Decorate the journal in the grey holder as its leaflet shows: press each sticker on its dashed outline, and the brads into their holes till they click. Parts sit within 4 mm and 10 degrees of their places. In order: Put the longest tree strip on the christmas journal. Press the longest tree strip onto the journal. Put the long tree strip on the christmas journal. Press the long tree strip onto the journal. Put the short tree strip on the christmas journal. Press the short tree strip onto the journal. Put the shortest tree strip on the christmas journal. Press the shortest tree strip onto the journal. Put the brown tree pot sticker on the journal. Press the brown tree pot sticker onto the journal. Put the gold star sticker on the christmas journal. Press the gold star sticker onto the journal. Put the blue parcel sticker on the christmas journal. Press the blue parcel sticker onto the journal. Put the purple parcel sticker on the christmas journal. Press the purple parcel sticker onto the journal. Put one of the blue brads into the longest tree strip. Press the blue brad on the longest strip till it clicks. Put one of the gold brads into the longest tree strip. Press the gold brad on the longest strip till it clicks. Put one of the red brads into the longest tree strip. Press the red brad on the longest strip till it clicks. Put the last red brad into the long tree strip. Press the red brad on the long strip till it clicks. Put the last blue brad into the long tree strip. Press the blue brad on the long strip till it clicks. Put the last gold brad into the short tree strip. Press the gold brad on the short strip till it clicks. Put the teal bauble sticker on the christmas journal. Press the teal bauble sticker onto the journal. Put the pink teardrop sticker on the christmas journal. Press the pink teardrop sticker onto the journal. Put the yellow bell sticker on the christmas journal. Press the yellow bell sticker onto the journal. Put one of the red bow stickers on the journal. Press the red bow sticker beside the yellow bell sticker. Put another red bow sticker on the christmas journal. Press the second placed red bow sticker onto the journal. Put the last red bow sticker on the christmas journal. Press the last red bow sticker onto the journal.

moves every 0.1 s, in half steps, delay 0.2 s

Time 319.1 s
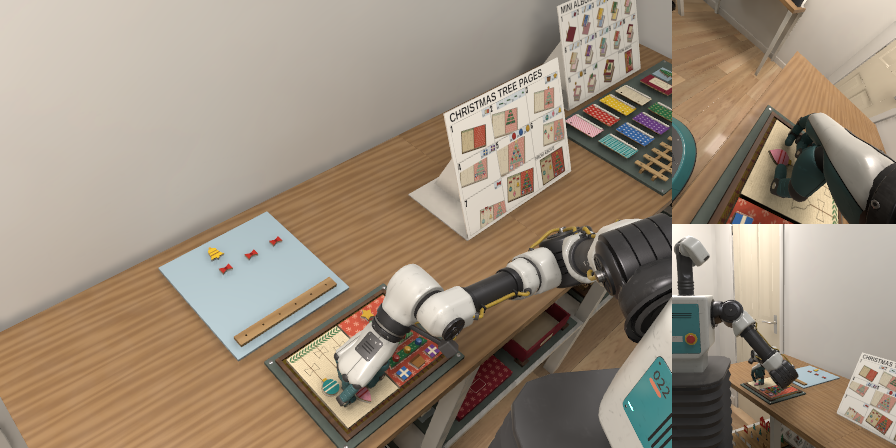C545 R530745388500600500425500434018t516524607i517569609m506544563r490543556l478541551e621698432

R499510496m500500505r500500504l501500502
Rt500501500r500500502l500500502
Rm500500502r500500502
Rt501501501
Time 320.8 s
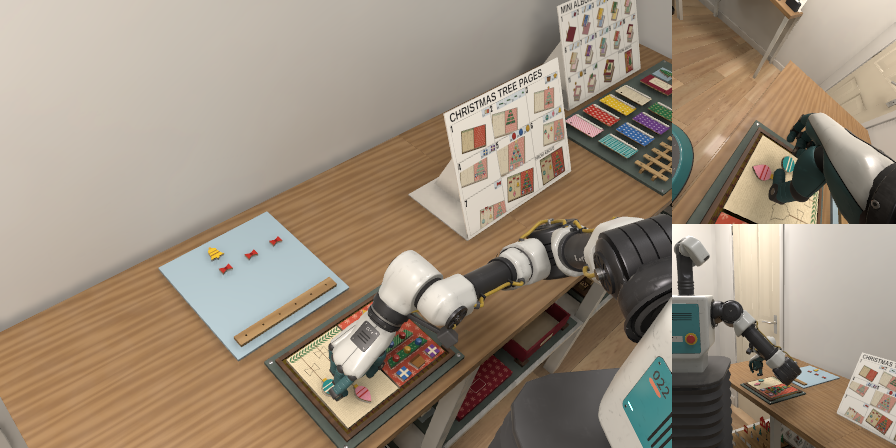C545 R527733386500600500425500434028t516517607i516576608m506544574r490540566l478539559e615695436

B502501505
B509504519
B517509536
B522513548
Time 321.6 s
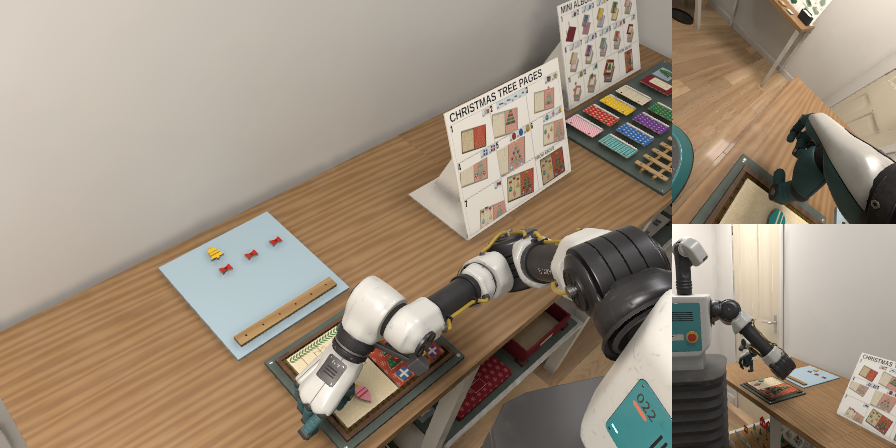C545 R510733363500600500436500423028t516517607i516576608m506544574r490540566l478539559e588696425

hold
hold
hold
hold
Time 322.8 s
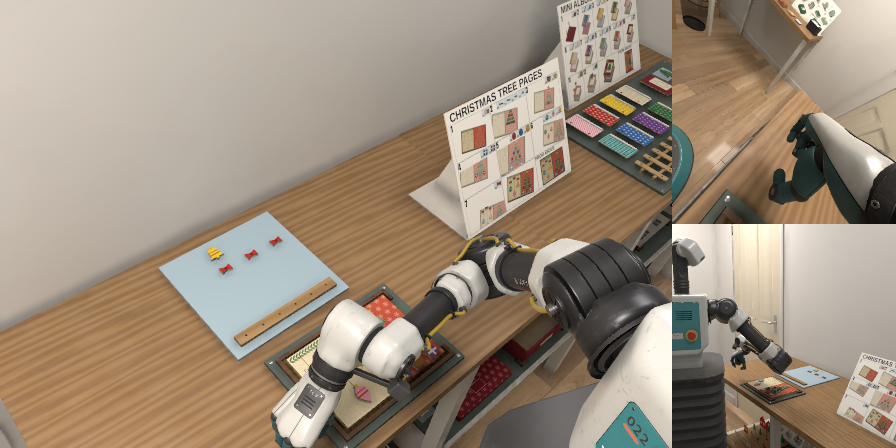C545 R506733357500600500438500421028t516517607i516576608m506544574r490540566l478539559e582694425

R431498552500530500500
R422498563500538500500
R418498572501542502500
R421496573501542502500
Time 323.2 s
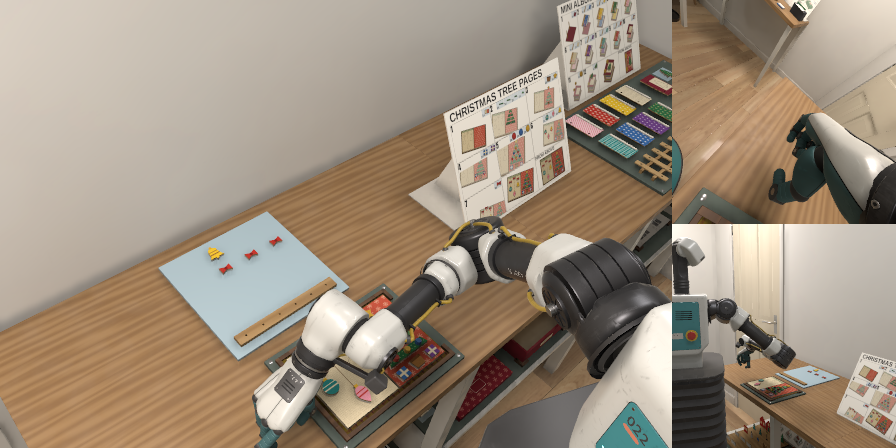C545 R495733366500600499426500433028t516517607i516576608m506544574r490540566l478539559e576686430

R426496574501540502500
R431498578501542502500
R436498582501542502500
R441498584500542500500
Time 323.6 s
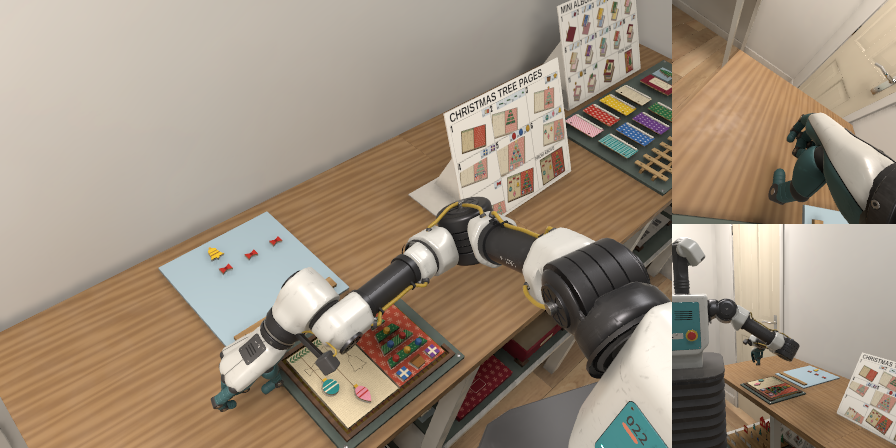C545 R481733379500600499412500453028t516517607i516576608m506544574r490540566l478539559e571682432

R447496585502542499500
R452496589503542501500
R457496590501542502500
R463498592501542502500
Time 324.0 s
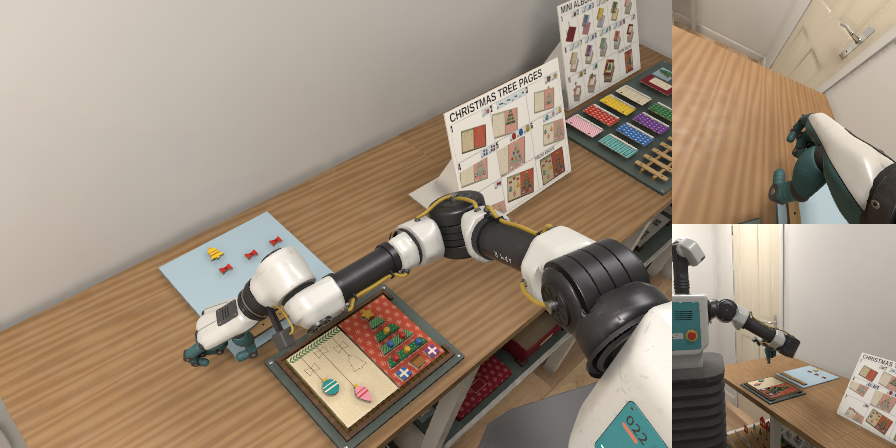C545 R467733398501600499401500484028t516517607i516576608m506544574r490540566l478539559e566680432

R467498594503542501500
R472498595502540499500
R476496598500540500500
R481496602501542502500
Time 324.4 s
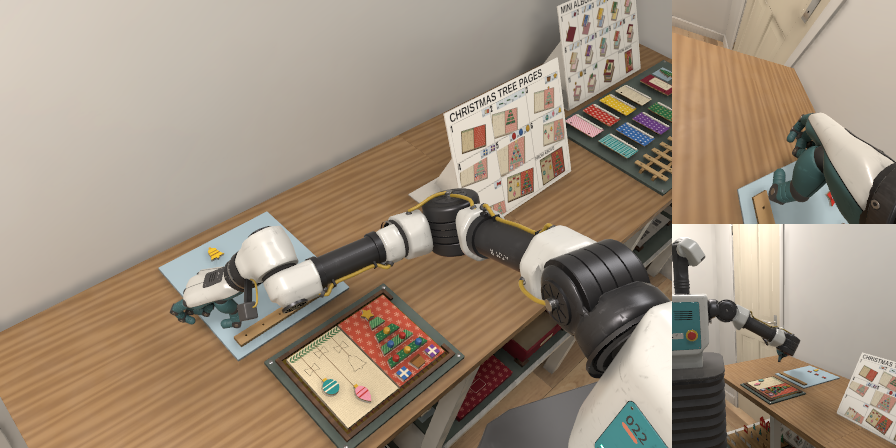C545 R460733415500600500401500510028t516517607i516576608m506544574r490540566l478539559e564679432

R487496605503542501500
R494496603503542501500
R497496605503542501500
R502498609501542502500
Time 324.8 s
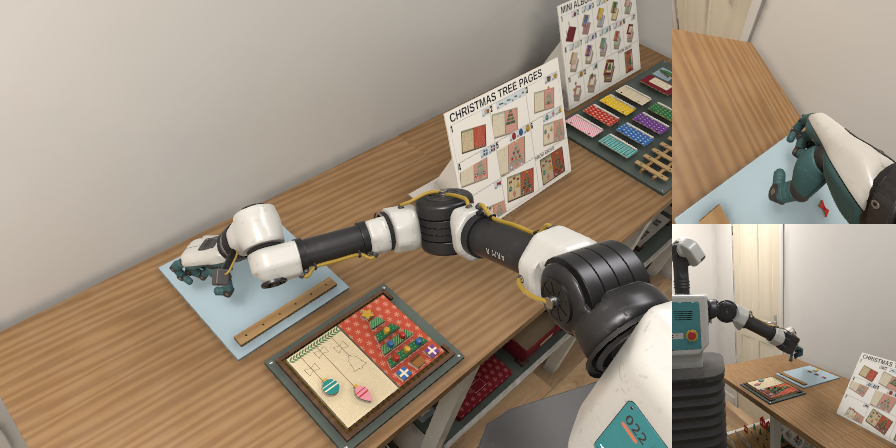C545 R456733436500600499407500538028t516517607i516576608m506544574r490540566l478539559e560678431

R508500611500542500500
R511506609502540499500
R512524584502530499500
R510538557503520501500
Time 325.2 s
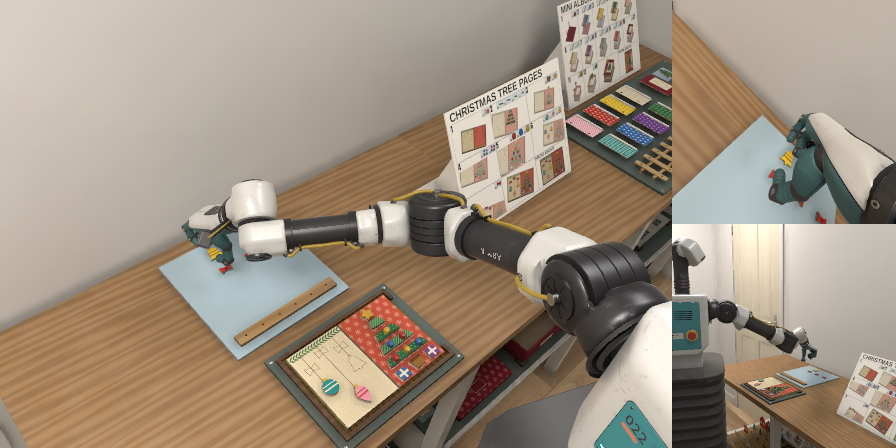C545 R456734461500600499424500565028t516517607i516576608m506544574r490540566l478539559e554678428

R506538525503510501500
R503528505
R502514496
R502504496
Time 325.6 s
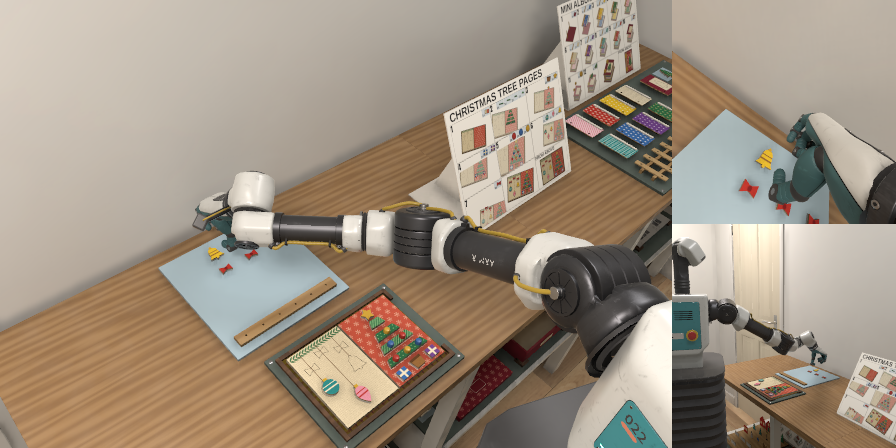C545 R457741472500600500433500575028t516517607i516576608m506544574r490540566l478539559e549682423

R503498498
hold
hold
hold
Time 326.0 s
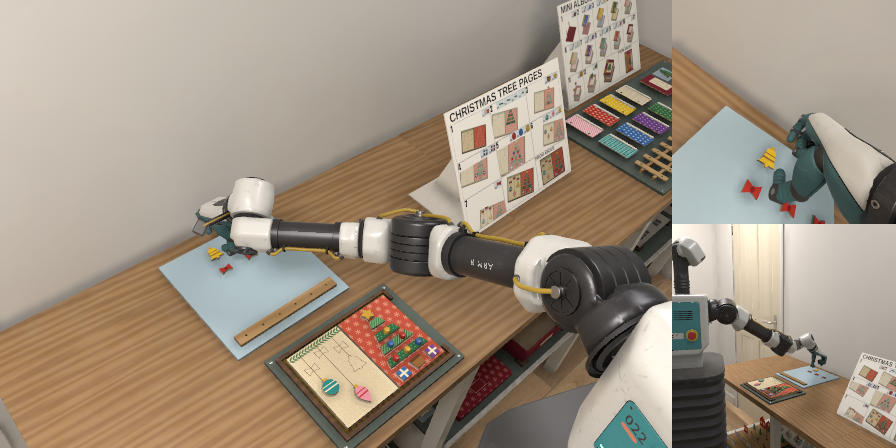C545 R457743471500600500433500575028t516517607i516576608m506544574r490540566l478539559e549683422

hold
R505494497
R507492496
hold
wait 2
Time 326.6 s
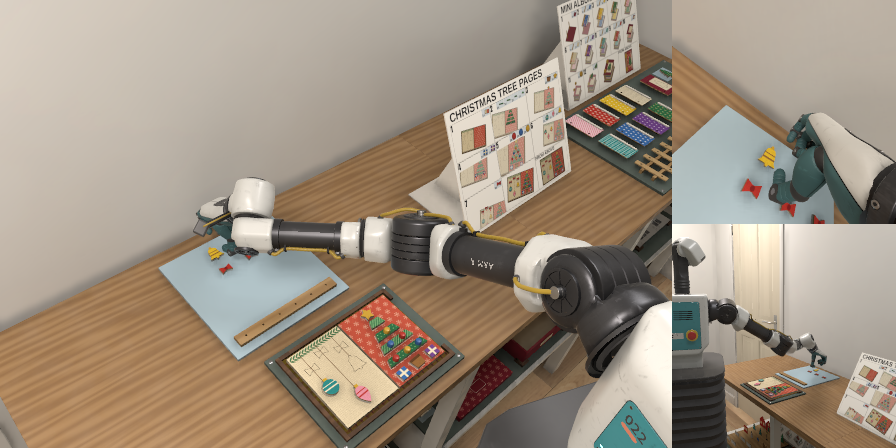C545 R458742471500600501433500574028t516517607i516576608m506544574r490540566l478539559e550683423

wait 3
R495508492
R488522489498500501500
R489528486
R495524492
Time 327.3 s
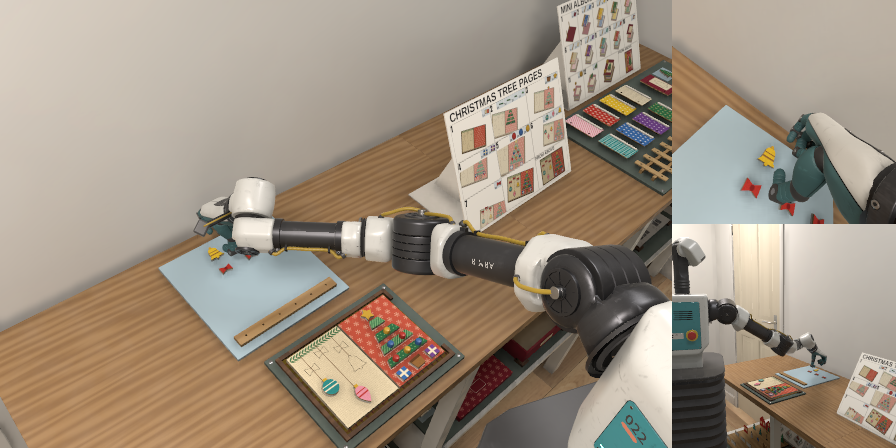C545 R457743471500600500433500575028t516517607i516576608m506544574r490540566l478539559e548684420

R501520494
R502514496
R504506495
hold
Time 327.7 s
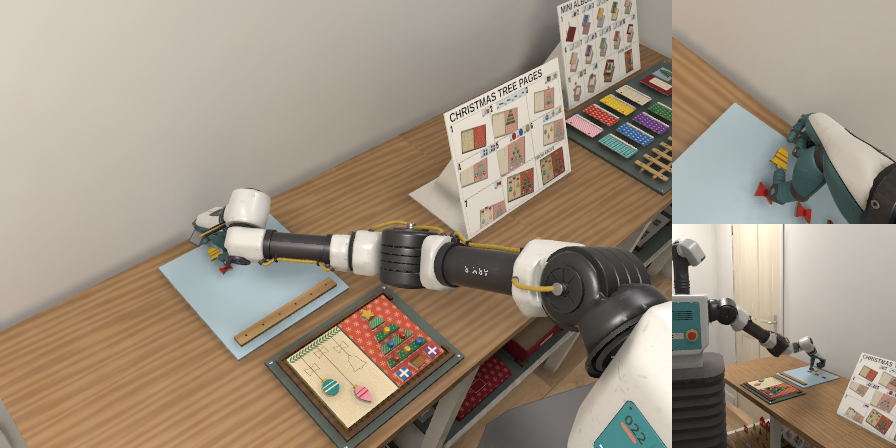C545 R455749469500600499433500574028t516517607i516576608m506544574r490540566l478539559e544686416

Rt500501500
Rt501505500i501495500
Rt501505500
Rt501505500i501495500
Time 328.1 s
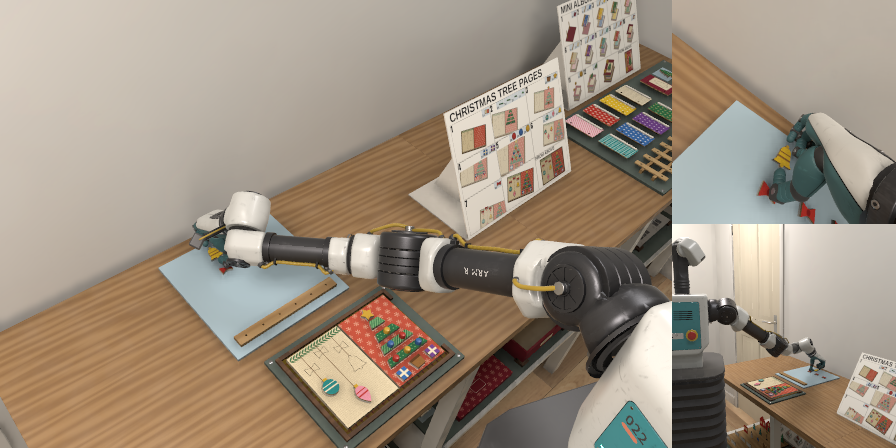C545 R455750469500600499433500574027t516518607i516575608m506544574r490540566l478539559e544686416

Ri500495500
Ri500495500
Ri500499500
Rt500500499i500499499
